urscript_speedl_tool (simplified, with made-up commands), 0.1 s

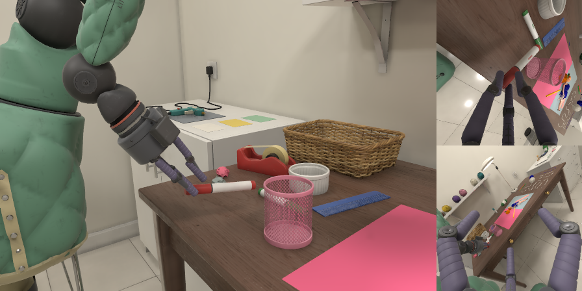R -323 4 206, 100 9 -3, -4 10 -99, 102. L -56 231 576, 58 80 18, 74 -60 29, 23. Camera 321, -1 27 96, 100 4 0

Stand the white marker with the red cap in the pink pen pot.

right: speedl(in_tool([0.000, 0.000, 0.000, 0.00, 0.00, 0.00]), a=5)
right: rq_move(0)
left: speedl(in_tool([-0.030, 0.111, -0.112, 0.70, 0.44, -1.22]), a=5)
left: rq_move(219)
